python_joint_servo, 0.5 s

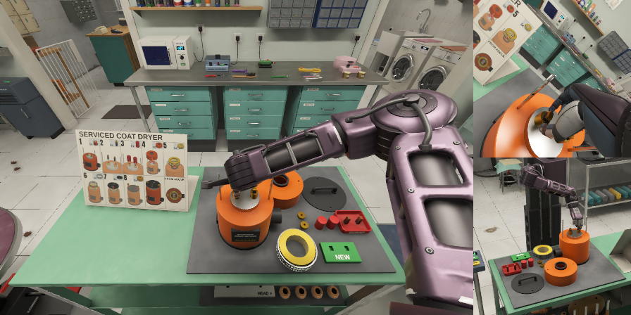R joints 106 26 -119 118 53 -71 107, 488 -37 211, 0 -1 -100, 100 -7 0, 13, tips 13 21 104, 13 57 105, 6 36 61, -8 34 54, -18 34 48. Torso joints 743. Base. Camera 135 -8 652, 75 -6 -66, -8 -100 0
arm.servo_j([1.856, 0.451, -2.081, 2.062, 0.933, -1.237, 1.874])
arm.gripper.move(0.013)
arm.move_thumb(0.013, 0.021, 0.104)
arm.move_index(0.013, 0.057, 0.105)
arm.move_middle(0.006, 0.036, 0.061)
arm.move_ring(-0.008, 0.034, 0.054)
arm.move_little(-0.018, 0.034, 0.048)
torso.move(0.743)
base.move(0.000, 0.000, 0.000)

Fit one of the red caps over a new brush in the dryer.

arm.servo_j([1.936, 0.450, -2.083, 2.072, 1.011, -1.223, 1.854])
arm.move_middle(0.006, 0.036, 0.062)
arm.move_ring(-0.008, 0.034, 0.055)
arm.move_little(-0.018, 0.034, 0.049)
torso.move(0.745)
